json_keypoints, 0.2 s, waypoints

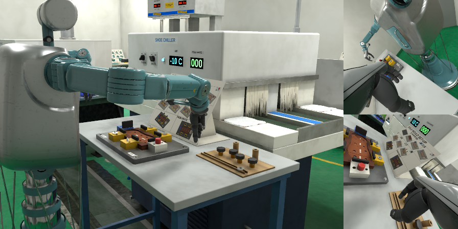R 469 -398 102, 0 1 -100, 77 64 0, 21, tips 15 22 124, 15 72 126, 6 43 74. L 315 321 153, 0 0 -100, 18 98 0, 64, tips 15 -7 124, 21 -87 126, 4 -86 125. Base. Camera -230 -1279 442, 54 81 -23, 83 -55 1
{"right": {"points": [468.7, -398.4, 221.5, 453.0, -410.7, 101.4, 484.4, -384.8, 101.6], "thumb": [15.3, 22.0, 124.3], "index": [15.0, 72.2, 125.5], "middle": [6.0, 43.4, 74.0]}, "left": {"points": [315.3, 321.2, 272.9, 322.4, 362.6, 152.8, 307.6, 279.5, 152.9], "thumb": [15.0, -6.9, 124.4], "index": [21.1, -86.6, 125.7], "middle": [3.9, -86.1, 125.2]}, "base": [0.0, 0.0, 0.000]}

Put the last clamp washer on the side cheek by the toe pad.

{"right": {"points": [509.0, -487.7, 220.4, 490.6, -496.9, 100.4, 527.8, -478.5, 100.4], "thumb": [15.2, 21.7, 124.0], "index": [14.9, 71.8, 125.6], "middle": [5.8, 43.6, 73.3]}, "left": {"points": [315.5, 320.9, 273.0, 322.6, 362.4, 153.0, 307.8, 279.2, 153.1], "thumb": [15.1, -6.9, 124.4], "index": [21.2, -87.0, 125.8], "middle": [3.9, -85.7, 125.3]}, "base": [-0.1, 0.1, 0.000]}
